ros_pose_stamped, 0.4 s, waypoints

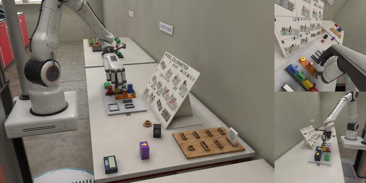R 418 213 88, 0 0 -100, 20 -98 0, 32, tips 21 40 177, 34 93 178, 9 93 178, -14 57 94, -30 56 85. Base. Camera 245 -1022 592, 21 89 -40, 97 -23 -1
pose: {position: {x: 0.4177, y: 0.2128, z: 0.0877}, orientation: {x: -0.995, y: -0.102, z: -0.001, w: 0.001}}
gripper: {position: 0.0316}
thumb: {thumb_x: 0.0208, thumb_y: 0.0400, thumb_z: 0.1768}
index: {index_x: 0.0336, index_y: 0.0927, index_z: 0.1780}
middle: {middle_x: 0.0091, middle_y: 0.0931, middle_z: 0.1776}
ring: {ring_x: -0.0141, ring_y: 0.0568, ring_z: 0.0939}
little: {little_x: -0.0305, little_y: 0.0555, little_z: 0.0850}
base: {forward: 0.0000, left: 0.0000, turn_left: 0.000}

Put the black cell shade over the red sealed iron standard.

pose: {position: {x: 0.4062, y: 0.2123, z: 0.0624}, orientation: {x: -0.991, y: -0.130, z: 0.003, w: 0.001}}
gripper: {position: 0.0317}
thumb: {thumb_x: 0.0208, thumb_y: 0.0401, thumb_z: 0.1768}
index: {index_x: 0.0338, index_y: 0.0930, index_z: 0.1779}
middle: {middle_x: 0.0091, middle_y: 0.0930, middle_z: 0.1776}
ring: {ring_x: -0.0141, ring_y: 0.0568, ring_z: 0.0937}
little: {little_x: -0.0302, little_y: 0.0556, little_z: 0.0850}
base: {forward: 0.0000, left: -0.0001, turn_left: 0.000}
